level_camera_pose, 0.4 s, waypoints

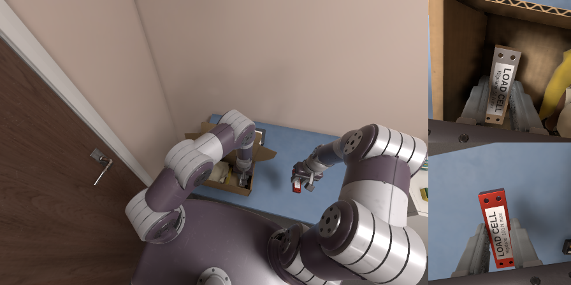R 382 715 279, -1 100 -1, -97 0 24, 30. L 157 835 350, 12 99 -2, -96 13 25, 30. Base. Camera 1679, 0 82 57, 100 0 0
R595679320499600499403500524030 L539709338512599498404513525030 B500500500

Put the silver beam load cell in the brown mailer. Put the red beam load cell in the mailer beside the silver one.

R595679320499600499403500524025 L540712337512599498404512525025 B500501500
